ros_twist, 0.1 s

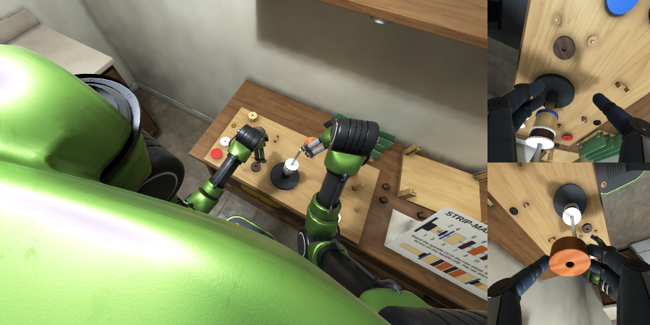R 471 -25 370, 11 30 -95, -94 35 0, 47, tips 0 -32 145, 12 32 147, -12 31 146. L 460 143 164, 9 -26 -96, 93 37 -2, 66, tips 0 42 145, 12 -41 146, -12 -41 147. Base. Camera 85 30 911, 35 20 -91, 50 -87 0

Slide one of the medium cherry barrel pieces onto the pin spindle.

right_twist: {linear: {x: -0.004, y: 0.024, z: -0.074}, angular: {x: 0.00, y: 0.00, z: 0.00}}
right_gripper: {position: 0.032}
right_thumb: {thumb_x: 0.000, thumb_y: 0.000, thumb_z: 0.000}
right_index: {index_x: 0.000, index_y: 0.000, index_z: 0.000}
right_middle: {middle_x: 0.000, middle_y: 0.000, middle_z: 0.000}
left_twist: {linear: {x: 0.027, y: 0.229, z: -0.063}, angular: {x: 0.16, y: 0.11, z: 0.34}}
left_gripper: {position: 0.067}
left_thumb: {thumb_x: 0.000, thumb_y: 0.000, thumb_z: 0.000}
left_index: {index_x: 0.000, index_y: 0.000, index_z: 0.000}
left_middle: {middle_x: 0.000, middle_y: 0.000, middle_z: 0.000}
cmd_vel: {linear: {x: 0.000, y: 0.000}, angular: {z: 0.00}}
